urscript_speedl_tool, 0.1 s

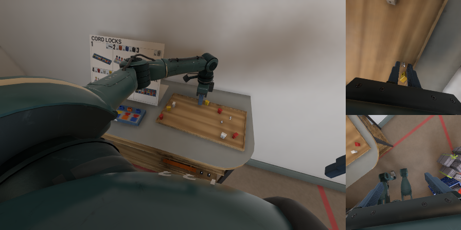R 336 249 51, 0 100 0, 77 0 -64, 110. L 144 475 527, 0 100 0, 28 0 96, 20. Base. Head 40 48. Camera 1280, 0 74 67, 100 0 0

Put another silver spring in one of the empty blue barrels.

speedl(in_tool([0.000, 0.000, 0.000, 0.00, 0.00, 0.00]), a=5) # right
rq_move(0) # right
speedl(in_tool([0.002, 0.004, 0.019, 0.00, 0.00, 0.00]), a=5) # left
rq_move(210) # left
set_base([0.000, 0.000, 0.00])
set_head([0.00, 0.00])
